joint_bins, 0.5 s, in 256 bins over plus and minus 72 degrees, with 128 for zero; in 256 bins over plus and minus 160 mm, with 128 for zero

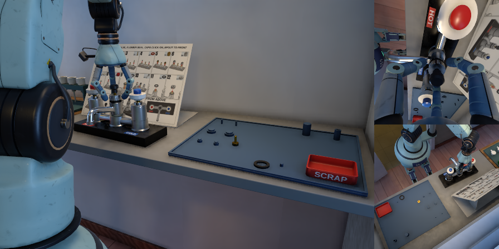R joints -29 5 109 -6 56 47, 357 192 128, 0 0 -100, 96 -26 0, 46, tips 0 -31 146, 27 15 146, -26 16 146. Torso joints 193. Base. Camera -257 -404 308, 83 46 -32, 48 -88 -2

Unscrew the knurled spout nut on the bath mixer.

128 128 128 128 128 227 84 128 128 128 128 128 128 128 128 128 128 128 128 128
